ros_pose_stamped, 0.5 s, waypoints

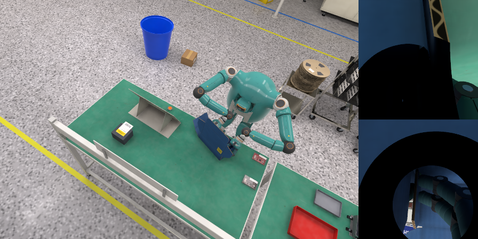R 471 -104 29, 73 -30 -61, 30 95 -11, 0, tips 0 -9 145, 12 7 146, -12 5 146. L 520 136 27, 69 -8 -72, 21 97 10, 7, tips 0 7 145, 12 -17 145, -12 -16 145. Base. Camera 1404 208 1464, -50 -31 -81, -64 76 10
right_pose: {position: {x: 0.4714, y: -0.1040, z: 0.0286}, orientation: {x: 0.113, y: 0.890, z: -0.115, w: 0.427}}
right_gripper: {position: 0.0000}
right_thumb: {thumb_x: 0.0000, thumb_y: -0.0089, thumb_z: 0.1452}
right_index: {index_x: 0.0115, index_y: 0.0066, index_z: 0.1456}
right_middle: {middle_x: -0.0115, middle_y: 0.0054, middle_z: 0.1459}
left_pose: {position: {x: 0.5202, y: 0.1357, z: 0.0266}, orientation: {x: 0.116, y: 0.921, z: 0.006, w: 0.372}}
left_gripper: {position: 0.0068}
left_thumb: {thumb_x: 0.0000, thumb_y: 0.0070, thumb_z: 0.1453}
left_index: {index_x: 0.0115, index_y: -0.0174, index_z: 0.1453}
left_middle: {middle_x: -0.0115, middle_y: -0.0163, middle_z: 0.1449}
base: {forward: 0.0000, left: 0.0000, turn_left: 0.000}

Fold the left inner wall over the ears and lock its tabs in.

right_pose: {position: {x: 0.4728, y: -0.1055, z: 0.0258}, orientation: {x: 0.114, y: 0.885, z: -0.121, w: 0.435}}
right_thumb: {thumb_x: 0.0000, thumb_y: 0.0071, thumb_z: 0.1371}
right_index: {index_x: 0.0115, index_y: -0.0044, index_z: 0.1406}
right_middle: {middle_x: -0.0115, middle_y: -0.0064, middle_z: 0.1404}
left_pose: {position: {x: 0.5215, y: 0.1279, z: 0.0329}, orientation: {x: 0.108, y: 0.969, z: 0.008, w: 0.223}}
left_gripper: {position: 0.0364}
left_thumb: {thumb_x: 0.0000, thumb_y: 0.0256, thumb_z: 0.1448}
left_index: {index_x: 0.0115, index_y: -0.0319, index_z: 0.1469}
left_middle: {middle_x: -0.0115, middle_y: -0.0305, middle_z: 0.1462}
base: {forward: -0.0001, left: 0.0000, turn_left: 0.000}
